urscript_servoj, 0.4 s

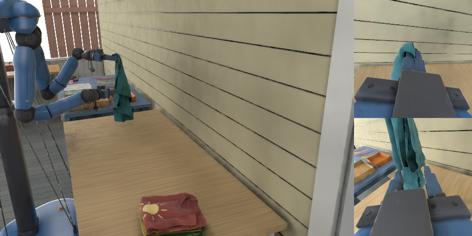R joints -14 -18 120 60 -34 -59, 477 -7 290, 73 68 -10, 68 -73 0, 46. L joints -18 0 144 -4 -64 3, 537 86 472, 96 -23 -18, -23 -97 0, 5. Torso joints 777. Base. Camera 158 -1894 753, 35 88 -33, 93 -38 -3
servoj([-0.2393, -0.3122, 2.0900, 1.0539, -0.5978, -1.0235]) # right
rq_move(131) # right
servoj([-0.3075, 0.0029, 2.5049, -0.0768, -1.1166, 0.0478]) # left
rq_move(241) # left
set_torso([0.777])
set_base([0.000, 0.000, 0.0000])

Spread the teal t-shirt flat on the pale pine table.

servoj([-0.2988, -0.2221, 2.0045, 0.9863, -0.5504, -0.9589]) # right
servoj([-0.3076, 0.0025, 2.5052, -0.0769, -1.1155, 0.0475]) # left
rq_move(255) # left
set_base([0.000, 0.000, 0.0002])
